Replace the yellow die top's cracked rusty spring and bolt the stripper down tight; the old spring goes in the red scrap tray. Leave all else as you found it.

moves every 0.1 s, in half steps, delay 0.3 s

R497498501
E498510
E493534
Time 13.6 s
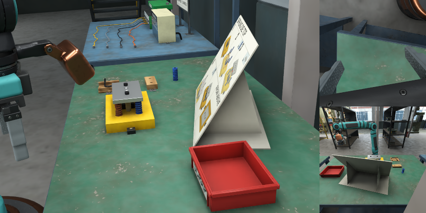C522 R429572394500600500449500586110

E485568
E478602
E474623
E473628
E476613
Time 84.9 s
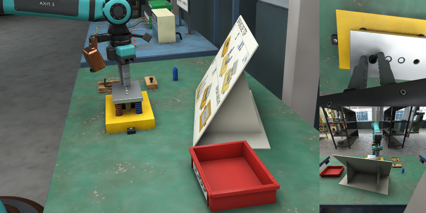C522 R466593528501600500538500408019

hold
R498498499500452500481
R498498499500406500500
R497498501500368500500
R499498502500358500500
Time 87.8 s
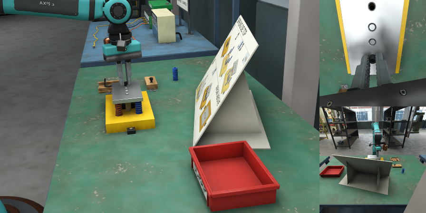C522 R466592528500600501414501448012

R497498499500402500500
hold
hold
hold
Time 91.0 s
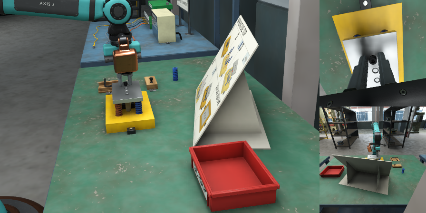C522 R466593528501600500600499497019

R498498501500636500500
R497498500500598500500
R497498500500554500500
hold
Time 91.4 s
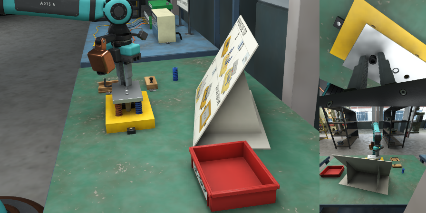C522 R466593528500600500565500424019

hold
hold
R498496499
hold
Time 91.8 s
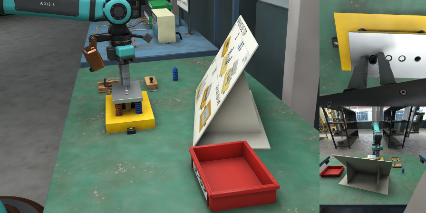C522 R466593528500600500536500407019

hold
hold
R498496499
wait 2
R498498499500454500481
R498498499500408500500
R498498499500368500500
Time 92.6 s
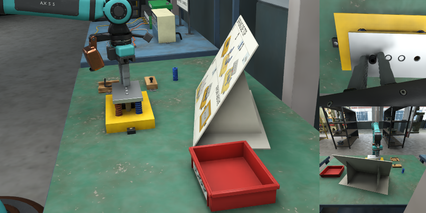C522 R466592528500600500537500407019

R498498499500358500500
R497498500500356500500
R497498499499356498500
R498498501499356498500
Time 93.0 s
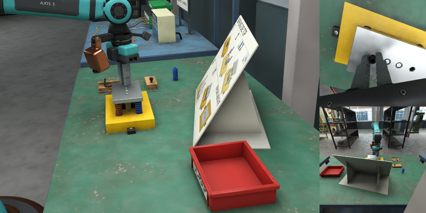C522 R466592528500600500577500436012

R498498500500356498500
R498498500500356500500
R498498500500356500500
R498498499500356500500
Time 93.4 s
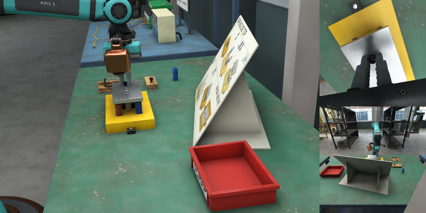C522 R466592528500600500599500514012

R497498500501356498500
R497498500502356499500
R497498499500356500500
R498498499500356500500
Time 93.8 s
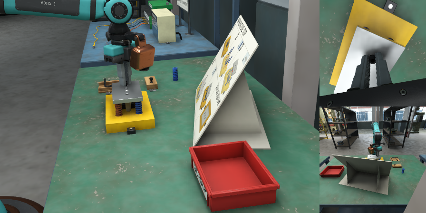C522 R466592528500600500556500583012

R496498500500356500500
R496498499500356500500
R496498499500356500500
R497498498500356500500
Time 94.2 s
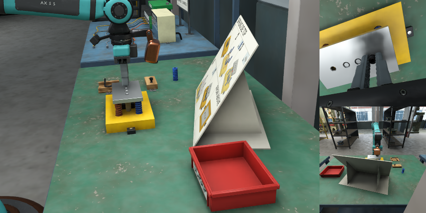C522 R466592528500600500477500597012

R496498499500356500500
R497498499500356500500
R497498499500356500500
R498498498500356500500
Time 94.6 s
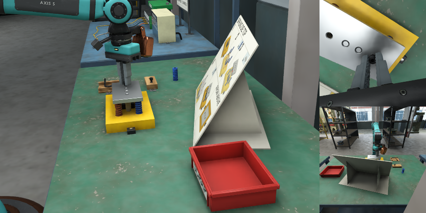C522 R466592528500600500412500548012

R498498498498356500500
R499498498498356500500
R498498499497356501500
R498498499499356502500
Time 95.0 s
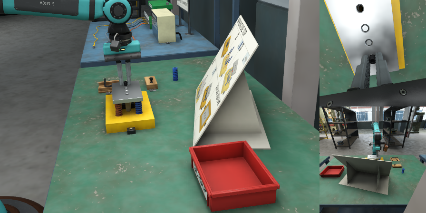C522 R466592528501600501405501468012

R499498498498364501500
R499498498500402500500
R497498499499446498500
hold
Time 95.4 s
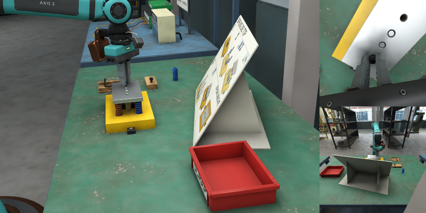C522 R466592528500600500460500408012

hold
hold
hold
R498498498500546500510
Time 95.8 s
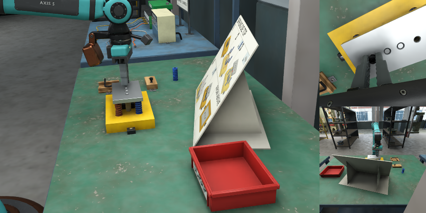C522 R466592528500600500493500400012

R498498498500594500507
R498498500500632500500
R498498501500642500500
R498498501500644500500
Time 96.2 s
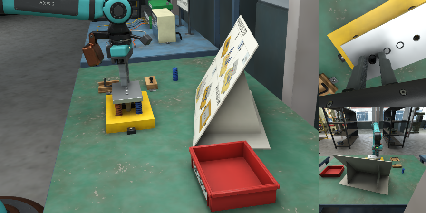C522 R466592528500600500473500404019

R497498500500644500500
R497498500500644500500
R497498501500644500500
R498498499500644500500
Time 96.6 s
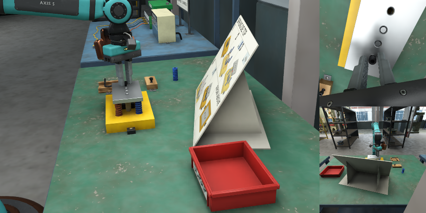C522 R466592528500600500411500455019

R498498500502644498500
R498498500502644498500
R498498501501644497500
R498498501500644500500
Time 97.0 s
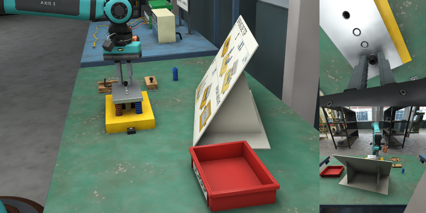C522 R466592528500600500406500535019

R497498500500644500500
R497498501500644500500
R498498499500644500500
R498498500500644500500
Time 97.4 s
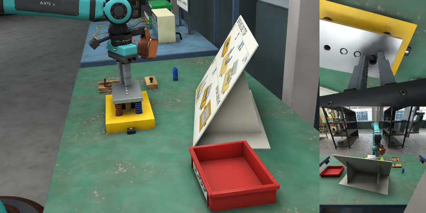C522 R466592528500600500463500593019

R498498500500644500500
R498498500500644500500
R498496501500644500500
R497496500500644500500
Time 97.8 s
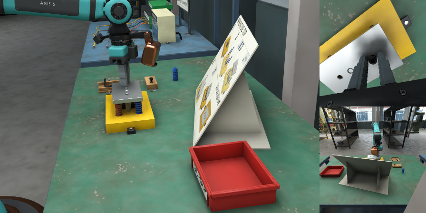C522 R466593528500600501544500590019

R497498500499644502500
R497498501499644502500
R498498499500644500500
R498498500500644500500
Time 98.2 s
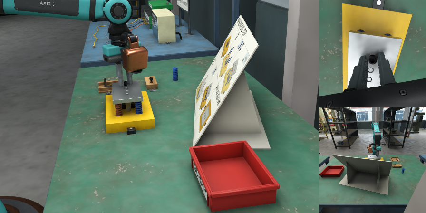C522 R466592528500600501596500528019

R498498500500644500500
R498498501500644500500
R498498501500636500500
R497498500500598500500
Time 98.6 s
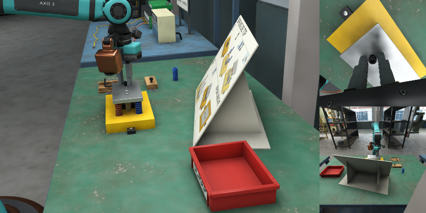C522 R466592528500600500585500448019

hold
R498498499502518501500
hold
hold
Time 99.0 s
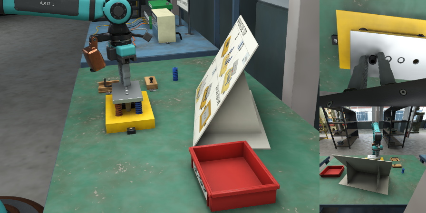C522 R466593528500600500538500408019

hold
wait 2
R497498501
hold
hold
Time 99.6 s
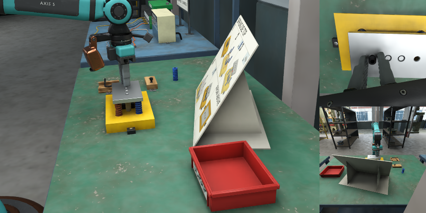C522 R466593528500600501537500407019

R497498501498454499481
R497498501498408499500
R497498501498368499500
R497498501500358500500
R497498500500356500500
R497498499500356500500
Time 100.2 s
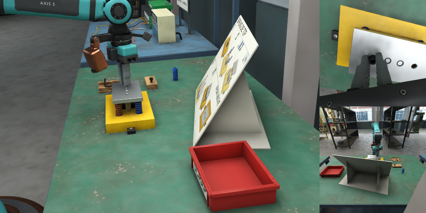C522 R466593528500600500570500429012

R498498501500356500500
R498498500500356500500
R498498500500356500500
R498498501500356498500
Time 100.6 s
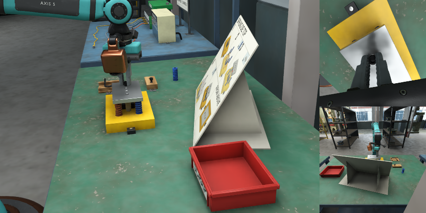C522 R466593528500600500600500504012

R497498501501356498500
R497498500501356498500
R497498500500356500500
R497498499500356500500
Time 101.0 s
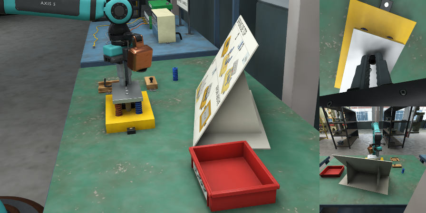C522 R466593528500600500564500576012

R498498501500356500500
R496498500500356500500
R498498500500356500500
R497498501500356500500
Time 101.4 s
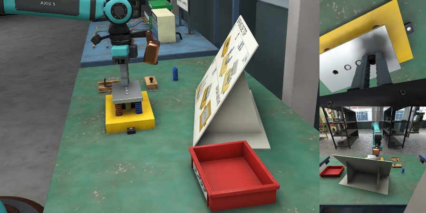C522 R466592528500600500487500599012

R497498501500356500500
R497498500500356500500
R497498499500356500500
R497496499501356502500
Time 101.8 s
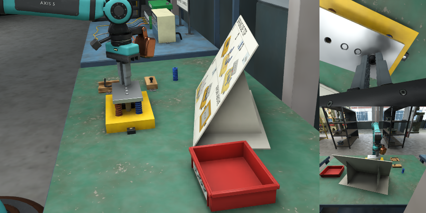C522 R466592528500600500418501557012

R498496500500356502500
R498496500500356500500
R498494500500356500500
R498494499500356500500
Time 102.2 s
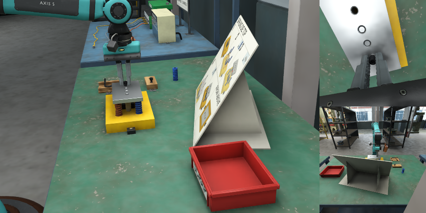C522 R466592528500600500403500478012

R497494500498356499500
R497494500499364498500
R497494499499402498500
R498496501498446501500
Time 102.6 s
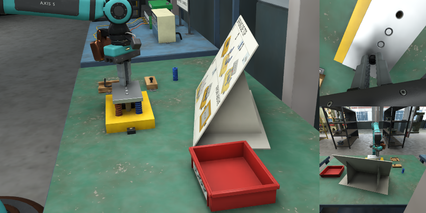C522 R466592528500600501451501413012

hold
hold
hold
hold
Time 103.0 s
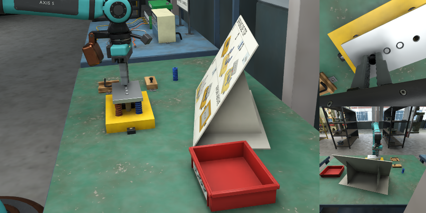C522 R466592528500600500492500400012

R498482500
R498464502502502500500
R501450516502512500500
R507448534500526500500
R516458569500538500500
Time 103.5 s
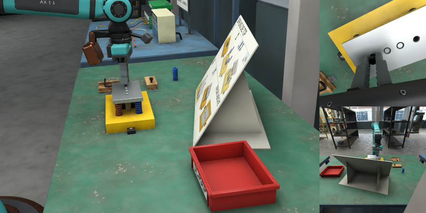C522 R466590528500600500492500400012

R525470600500546500500
R532482622500548500500
R534490630500550500500
R535494632502550499500
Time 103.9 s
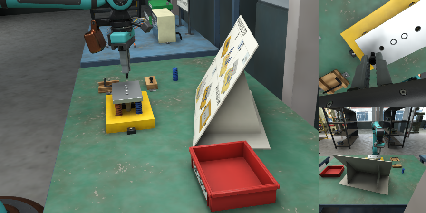C522 R468583537500600500475500403012

R534498631502550499500
R533500634502550499500
R534504632502548499500
R534514630502550499500
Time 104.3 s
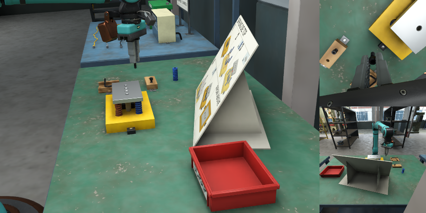C522 R474581559500600499448499415012

R532532624502550499500
R527560607501550499500
R521584584503548500500
R512592553503544500500
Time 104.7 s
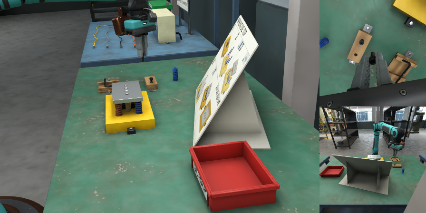C522 R480584581500600499426499433012

R507584526503538499500
R501554510501526498500
R499528502
hold
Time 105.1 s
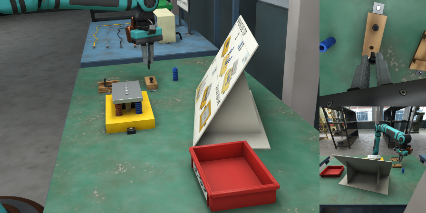C522 R483598592500600500411499455012

hold
hold
hold
hold
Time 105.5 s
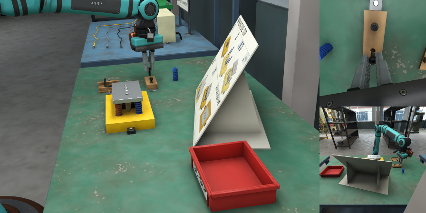C522 R484602592500600500408500460012

hold
R499498497
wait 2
R498506499
R498516499
R498524499
R498524499
R498520499
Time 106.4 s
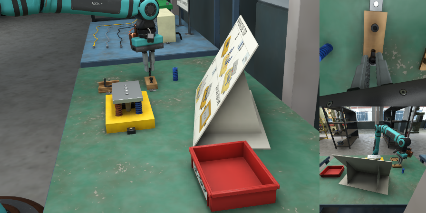C522 R484602592500600500408500460012

R498514499
R498510499
hold
hold
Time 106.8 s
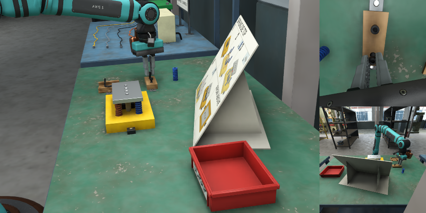C522 R484606592500600500408500460012

R498500499500500500512
hold
hold
hold
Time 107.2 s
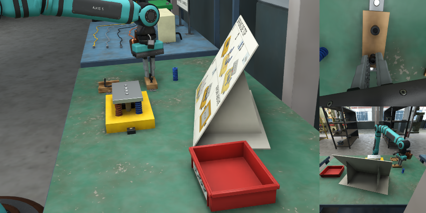C522 R484607592500600500408500460012

R498492499
R498472499500502500500
R498446495
R494420480500506500500
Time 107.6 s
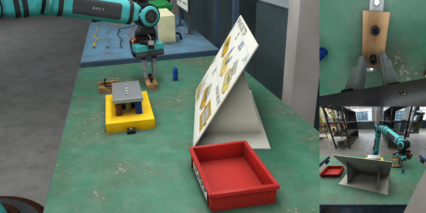C522 R484608592500600500408500460024

R489406460500508500540
R482412429500512500540
R476428404500512500540
R473454382500512500540
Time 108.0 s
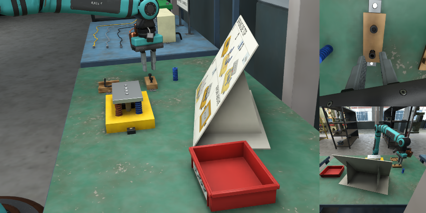C522 R483597590500600500407500462030

R471474375500512500537
R471488371500512500500
R469496370500512500500
R467498368498512499500
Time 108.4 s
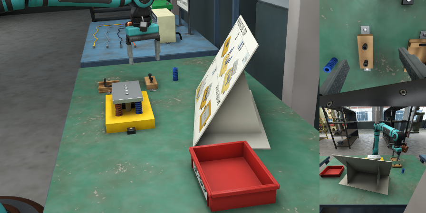C522 R479588572500600500405500469107

R470498368498512499500
R470498367498512499500
R469500368498512500500
R469504369498512500500
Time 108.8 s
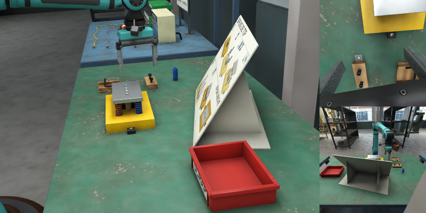C522 R474587551500600501403500475107

R470508375498512500500
R475518393498512500500
R481528417498512500500
R486536449
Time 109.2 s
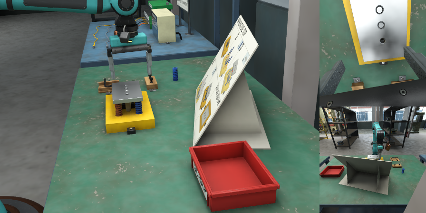C522 R470588529500600501402500482107

R494538475
R497528494500502500500
hold
hold
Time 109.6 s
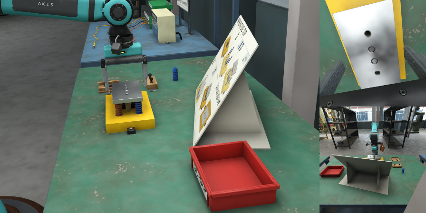C522 R467594518500600500401500487107

R498498500500500500460
R498498500500500500460
R498498500500500500460
R498498500500500500460
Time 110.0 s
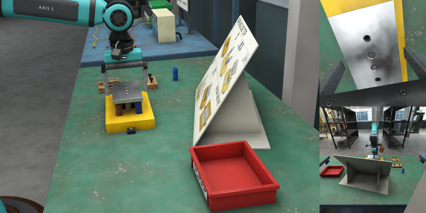C522 R467596518500600500401500488104

R498498500500500500490
R498498500500500500490
R498498500500500500490
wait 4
R498486500
R498474498
R500460486
R502450468
R507452430
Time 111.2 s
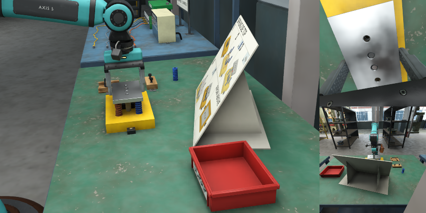C522 R467596518500600500401500488088

R511460395
R514472365496502499490
R515488369496500501460
R509496408496500500460
